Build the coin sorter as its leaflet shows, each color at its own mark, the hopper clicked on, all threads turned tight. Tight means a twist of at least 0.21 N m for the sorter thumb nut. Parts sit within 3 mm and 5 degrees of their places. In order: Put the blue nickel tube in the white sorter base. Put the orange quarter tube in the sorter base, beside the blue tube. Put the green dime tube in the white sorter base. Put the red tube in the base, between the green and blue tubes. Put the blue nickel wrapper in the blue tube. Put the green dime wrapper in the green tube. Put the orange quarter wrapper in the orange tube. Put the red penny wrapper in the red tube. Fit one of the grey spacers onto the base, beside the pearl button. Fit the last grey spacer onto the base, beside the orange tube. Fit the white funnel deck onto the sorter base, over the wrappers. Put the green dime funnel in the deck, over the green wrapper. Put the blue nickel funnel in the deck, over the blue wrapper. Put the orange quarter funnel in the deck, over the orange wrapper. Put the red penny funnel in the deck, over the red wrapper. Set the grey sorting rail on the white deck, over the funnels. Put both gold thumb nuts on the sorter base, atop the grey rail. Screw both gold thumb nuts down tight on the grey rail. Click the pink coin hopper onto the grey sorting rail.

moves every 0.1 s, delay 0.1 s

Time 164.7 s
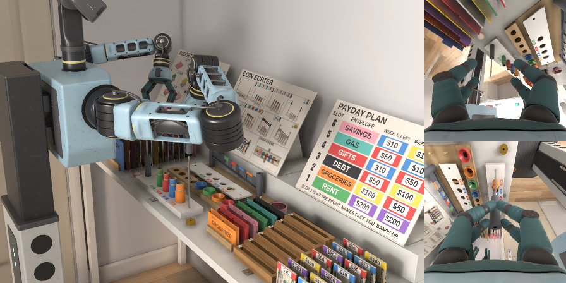C519 R488626632482594529415500447000t519495630i519508630m481517631r481483631e509592542 L454632729493590458599500485059t519538631i519462631m481462631r481537631e383592737

hold
hold
hold
R500503499
R499506499
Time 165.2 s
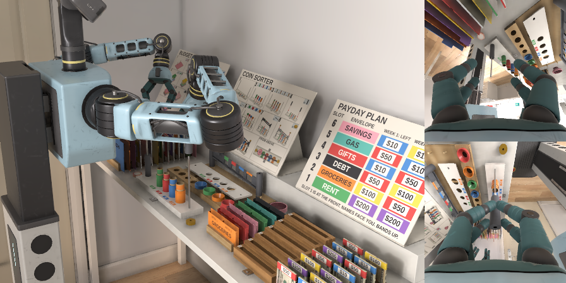C519 R488626632482594529415500447000t519495630i519508630m481517631r481483631e509592542 L454632729494590458599500485059t519538631i519462631m481462631r481537631e383592737

R499508499
R499509499
R499510499
R499511499
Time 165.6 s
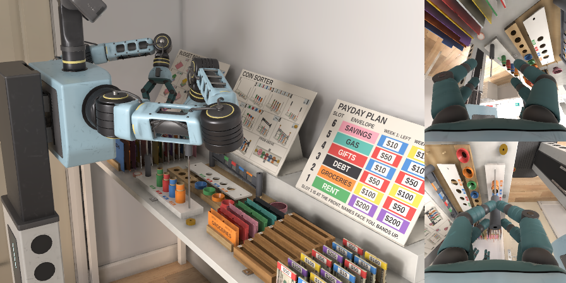C519 R488629632482594529415500447000t519495630i519508630m481517631r481483631e509593542 L454632729494590458599500485059t519538631i519462631m481462631r481537631e383592737

R499511499
R499510499
hold
hold
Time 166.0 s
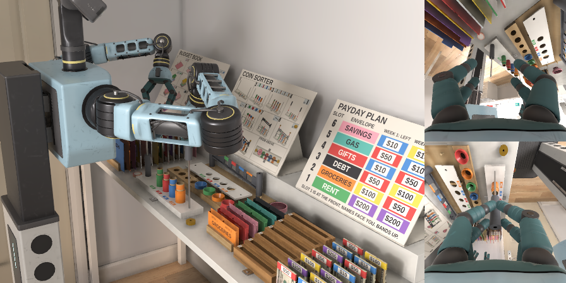C519 R488632632482594529415500447000t519495630i519508630m481517631r481483631e509594542 L454632729494590458599500485059t519538631i519462631m481462631r481537631e383592737

hold
hold
R499508499
R499516499
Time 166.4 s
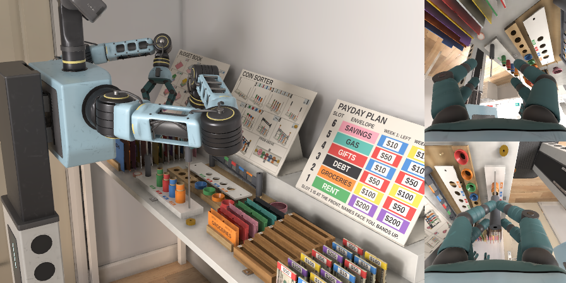C519 R488633632482594529415500447000t519495630i519508630m481517631r481483631e508595541 L454632729494590458599500485059t519538631i519462631m481462631r481537631e383592737

R499527498
R499534498
R499539498
R499542499
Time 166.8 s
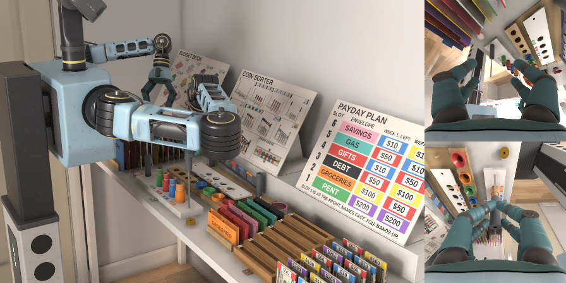C519 R488642632482594529415500447000t519495630i519508630m481517631r481483631e508598540 L454632729494590458599500485059t519538631i519462631m481462631r481537631e383592737

R499543499501500499500
R499543499
R499543499e498513500
R499543498e498513501
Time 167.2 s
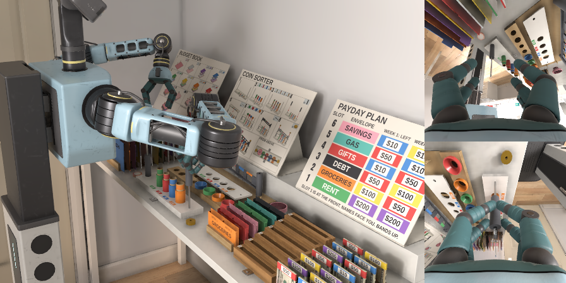C519 R488656632482594529415500447000t519495630i519508630m481517631r481483631e507603540 L454632729494590458599500485059t519538631i519462631m481462631r481537631e383592737

R499542498e499512502
R499540498 Le501498500
R499534499
R499525499
